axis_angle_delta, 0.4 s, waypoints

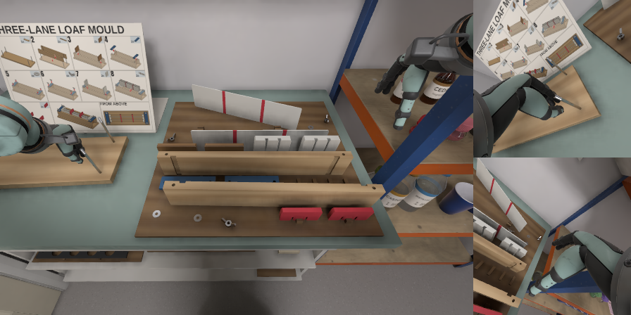R 464 -258 252, 0 0 -100, 99 -17 0, 81, tips 13 -10 103, 18 89 104, 3 90 105. L 491 372 87, 0 0 -100, -94 -33 0, 7, tips 13 -27 105, 18 -46 106, 4 -48 105. Base. Head 0 40. Camera 164 1 467, 65 0 -76, 0 -100 0

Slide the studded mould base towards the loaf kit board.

right position: 0.0 0.0 0.0; rotation: 0.65 -0.76 -0.02 0.1
left position: 0.0 -1.8 -0.1; rotation: -0.11 -0.41 -0.90 0.1; gripper: 0.0; thumb: -0.1 -0.8 0.0; index: 0.0 0.4 0.0; middle: 0.0 0.5 0.0
base: 0.0 0.0 0.0
head: -0.1 0.0
